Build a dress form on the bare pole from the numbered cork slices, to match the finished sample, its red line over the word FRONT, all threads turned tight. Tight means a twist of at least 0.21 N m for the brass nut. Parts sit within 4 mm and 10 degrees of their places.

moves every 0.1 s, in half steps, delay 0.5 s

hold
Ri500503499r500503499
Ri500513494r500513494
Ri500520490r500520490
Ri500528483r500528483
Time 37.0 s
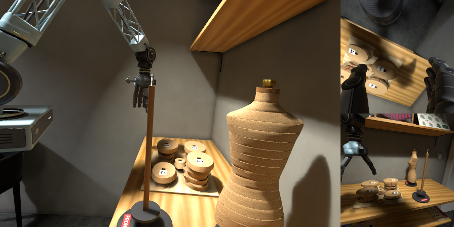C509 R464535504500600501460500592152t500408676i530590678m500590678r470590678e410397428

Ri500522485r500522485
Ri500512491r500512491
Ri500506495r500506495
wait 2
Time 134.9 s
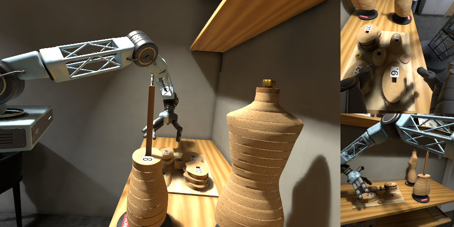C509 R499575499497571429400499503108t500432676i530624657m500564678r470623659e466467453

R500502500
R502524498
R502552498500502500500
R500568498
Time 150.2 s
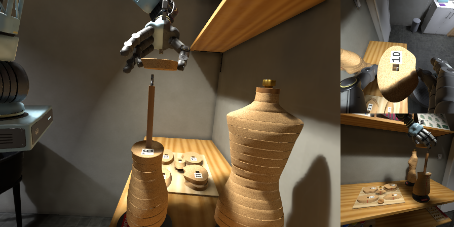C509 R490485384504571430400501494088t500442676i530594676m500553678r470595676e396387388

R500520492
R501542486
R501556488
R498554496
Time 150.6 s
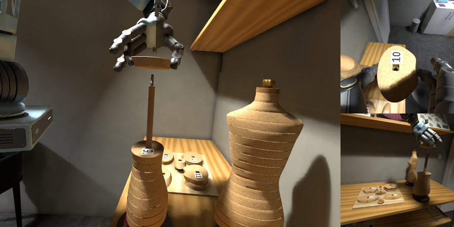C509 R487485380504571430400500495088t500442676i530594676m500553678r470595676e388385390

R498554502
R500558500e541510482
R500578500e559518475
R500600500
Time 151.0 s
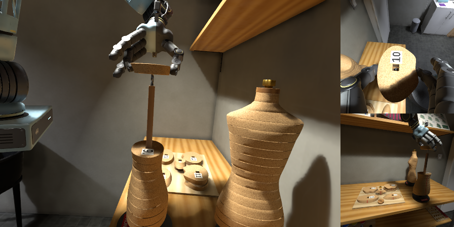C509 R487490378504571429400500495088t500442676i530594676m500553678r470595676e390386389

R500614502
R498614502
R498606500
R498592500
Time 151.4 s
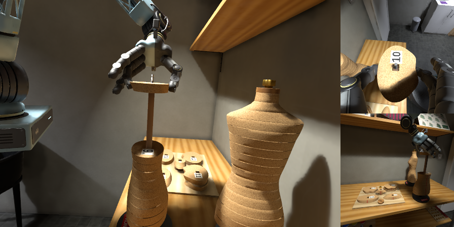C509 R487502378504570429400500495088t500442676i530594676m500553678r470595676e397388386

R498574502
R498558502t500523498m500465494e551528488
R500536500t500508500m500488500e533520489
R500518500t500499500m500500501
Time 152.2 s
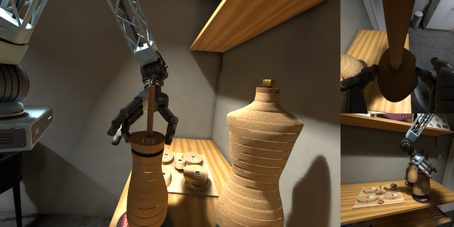C509 R487539378504570429400500495089t500441676i530594676m500554678r470595676e428401380

R498500500t500489501i500511494m500509500r500511495
Rt500485500i500517491m500514500r500516491
Ri500517490m500511500r500520488
Rt500494499i500515490r500518488
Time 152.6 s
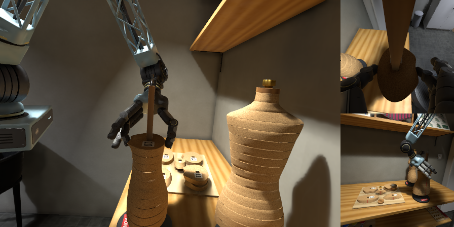C509 R487540378504571429400500495093t500439676i530594676m500556678r470595676e430402379

Ri500513490m500501500r500514490
R500502498t500501500i500510492
Ri500507495r500504497
Rt500502500i500504497r500502498
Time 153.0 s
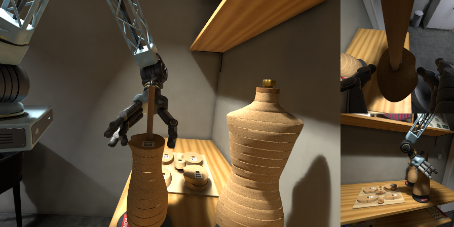C509 R487540378504571429400500495114t500428677i530607670m500566678r470606670e430402379

Rt500503500
Rt500503500
hold
hold
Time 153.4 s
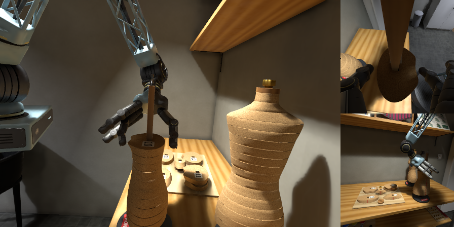C509 R487540378504571429400500495121t500425676i530622659m500569678r470623659e430402379

hold
R500488508
R499470522
R498458550502500500500t500498500m500503500
R496458580506500500500
R497472598512506501500
R498490596514518501500e521512515
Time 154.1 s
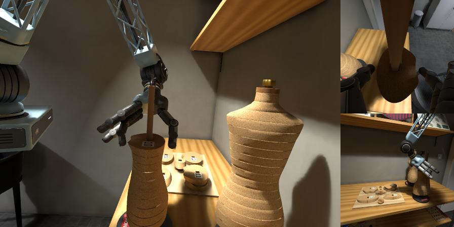C509 R487541378504571429400500495117t500428676i530625657m500569678r470624657e430402379

R499504576514530501500
R502516550512538501500
R503520532512540499500
R503522522510542498500
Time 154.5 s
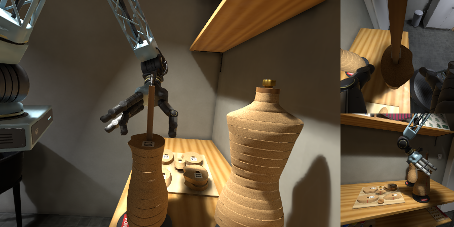C509 R486534387504572431400501495120t500427676i530625657m500571678r470624657e426399382

R503522516510540498500
R503522516508540498500
R501520516508540496500
R501520516508542496500
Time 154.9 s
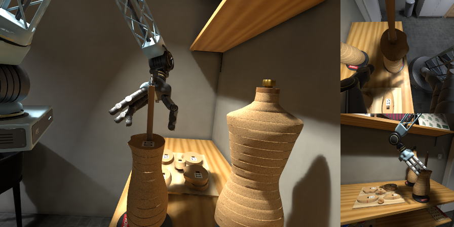C509 R485533403493578438401501512122t500426676i530625657m500572678r470624657e431402385

R501522514508540496500
R501522514508540494500
R499522514508540494500e511510480
R499520514508540492500e509508480
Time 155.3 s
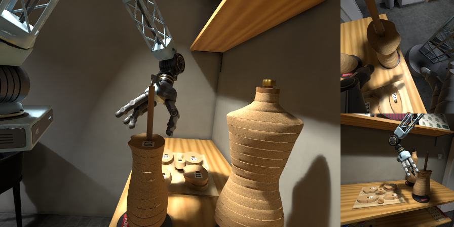C509 R486538407478582448408500540122t500426676i530625657m500572678r470624657e437407384

R499520514506540492500e505506484
R499520516506540492500
R499520518506540492500
R501520516506540492500
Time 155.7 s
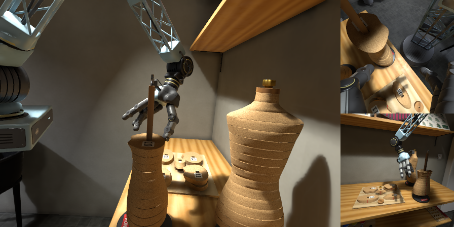C509 R486542411467585460424500564122t500426676i530625657m500572678r470624657e441409382

R503520514504540492500
R505520514504540492500
R505520516502540492500
R507520516502540490500
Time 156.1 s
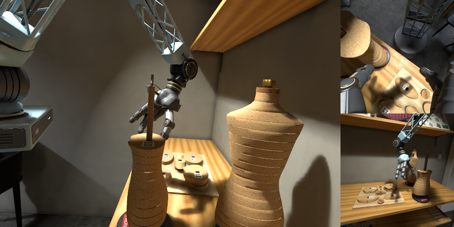C509 R485547414462589474445501583122t500426676i530625657m500572678r470624657e442411379

R509522516502540490500
R511520517502540490500
R513520517500540490500
R515520517500540490500
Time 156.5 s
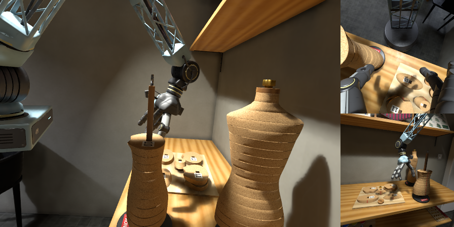C509 R486551418461591488471500596122t500426676i530625657m500572678r470624657e443411377

R517520519500540490500
R519520517498540492500
R521520517498540492500
R525520519496540490500
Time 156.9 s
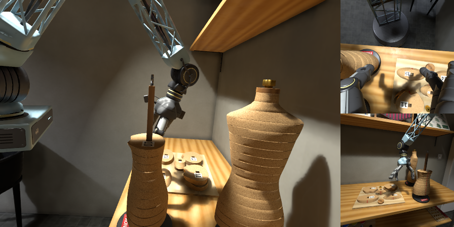C509 R488555422465594499499500600122t500426676i530625657m500572678r470624657e442411377

R527518517496538490500
R531518521496538492500
R535520520496540492500
R539520520494540492500
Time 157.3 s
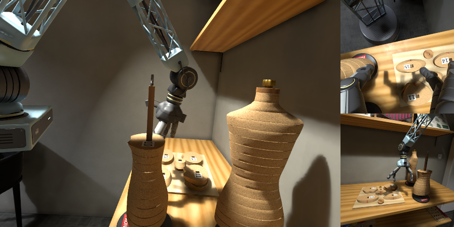C509 R492560425472596508528500596122t500426676i530625657m500572678r470624657e443411379

R541520520494540492500
R545520520492540492500
R549520520492540492500
R553518522492538494500
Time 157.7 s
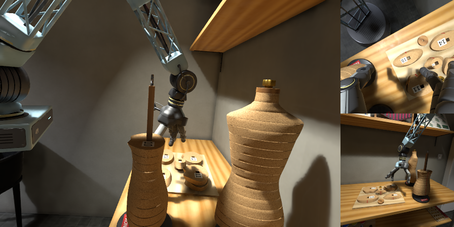C509 R498564430480597512553500585122t500426676i530625657m500572678r470624657e444412383

R555518523492538494500
R557520521492540494500
R557520521490540494500e522524549
R555520521490540496500e522528553
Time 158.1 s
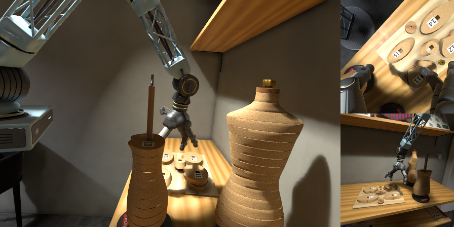C509 R506568433489599512575501566122t500426676i530625657m500572678r470624657e447414390

R557520523490540496500e521530557
R557520525490540496500e519534561
R553522522490536498500e521536557
R547528518492532498500
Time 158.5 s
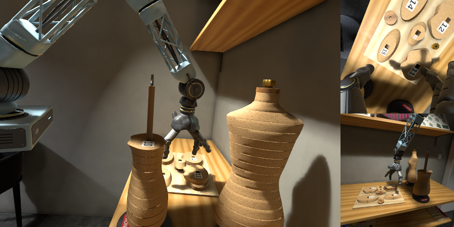C509 R518572438495599510591500542122t500426676i530625657m500572678r470624657e451418400

R534524512494522498500
R516514505
hold
R500498500500500498500
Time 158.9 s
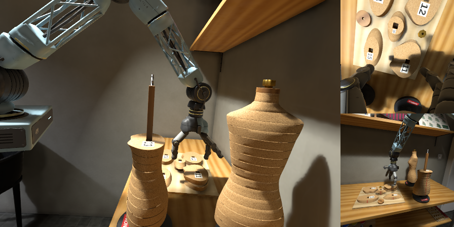C509 R529576442499600504599500514122t500426676i530625657m500572678r470624657e456424410

hold
hold
R502536496
R504570494500502500500t500503500m500499500
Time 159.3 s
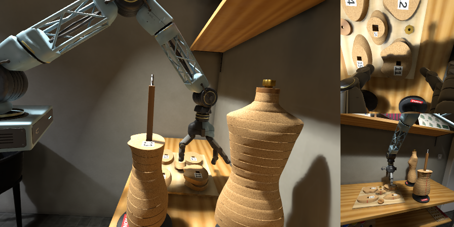C509 R537580445499600500600501498122t500426676i530625657m500572678r470624657e460431418

R502580496t500504500m500496500
R500558500t500506500m500494500
R498530500t500508500m500492500
R500516500t500509500m500490500
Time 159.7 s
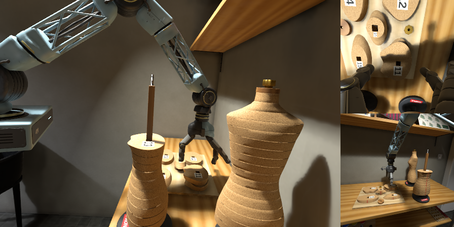C509 R537580445500600500600500498122t500426676i530625657m500572678r470624657e459430418

Rt500508500m500490500
Rt500494500m500496500
R500500500t500498500m500494500
Rt500511501i500495504m500477499r500495505
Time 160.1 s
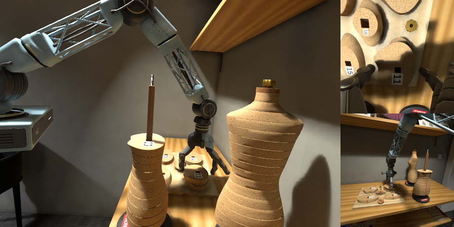C509 R537593444500600500600500497115t500430676i530625657m500568678r470624657e465438420

Rt500527499i500493506m500460494r500493506
Rt500530498i500493506m500458492r500493506
Rt500528498i500492506m500461493r500490508
Rt500524499i500492506m500464494r500493505
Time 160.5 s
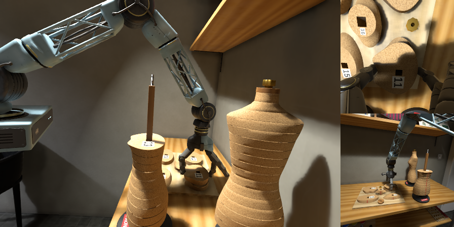C509 R537595444500600500600500497102t500435676i530625657m500560678r470624657e466439420

Rt500520500i500492506m500468496
R500488500t500518500i500492505m500471497r500497502
R500466500t500516500i500492505m500474497
R498436496t500514500i500493504m500476498
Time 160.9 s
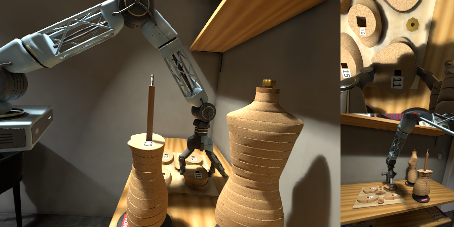C509 R537595444500600500600500497097t500436676i530619662m500556678r470616664e466440420

R494412492t500513500i500492504m500477498
R487398481m500478498
R477396469500498502500t500513500i500494503m500479498
R472396459i500495502
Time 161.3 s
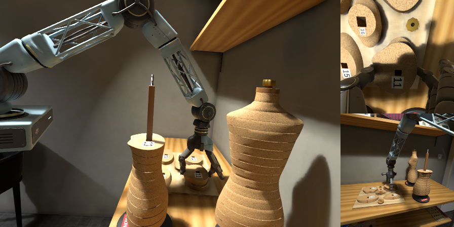C509 R537595444500600500600500497097t500436676i530609669m500557678r470606671e465439420

R468400454500498502500t500512500
R466400454500498502500
R466402454
R468402452500498502500t500514500m500475497
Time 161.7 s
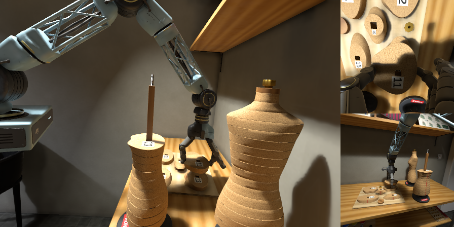C509 R536579443501600500600499497098t500436676i530600674m500557678r470606672e458429417

R466402452t500521500i500501500m500465495
R466400452498498502500t500529498m500456491
R466402452498498502500t500530498m500454490
R468402452500498502500i500499500
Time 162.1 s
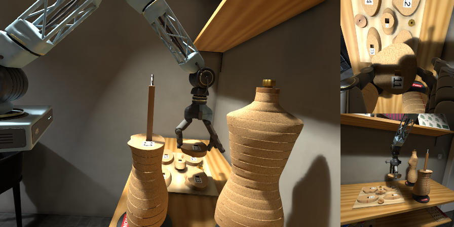C509 R530559434501600500600499498097t500436676i530595676m500557678r470606672e446414410

R468402452500498502500
R466400452500498502500
R466400454500498502500t500529498m500456491
R468402452500498502500
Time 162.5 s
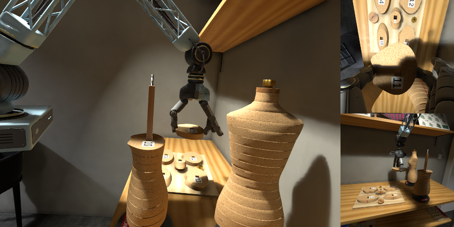C509 R523539424501600500600499499096t500437676i530596676m500556678r470606672e431403403

R468402452498496502500
R464406448
R459412442500498502500t500528499m500457492
R453424432500498502500
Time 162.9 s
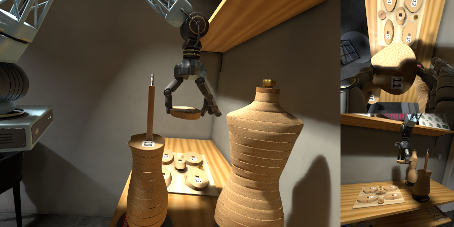C509 R516519415501600500600499501096t500437676i530595676m500556678r470606672e416394398

R447436423
R442452417
R438468413500498502500
R442484417
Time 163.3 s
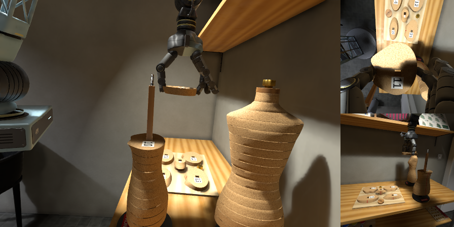C509 R509499405501600500600499503096t500437676i530595676m500556678r470606672e401389394

R451494432
R466498454
R485500477
R496500494
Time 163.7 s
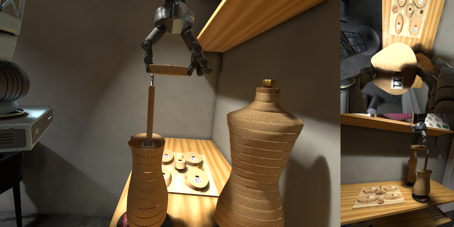C509 R498486391501600500600499504096t500437676i530595676m500556678r470606672e387385391

hold
hold
hold
hold
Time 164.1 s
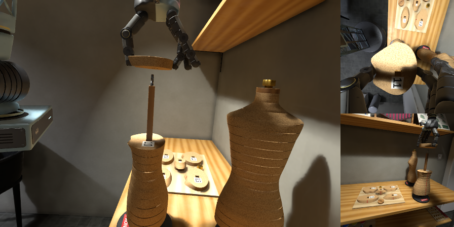C509 R488484377501600501600499505096t500437676i530595676m500556678r470606672e378384390

R502500500
R502500500
hold
hold
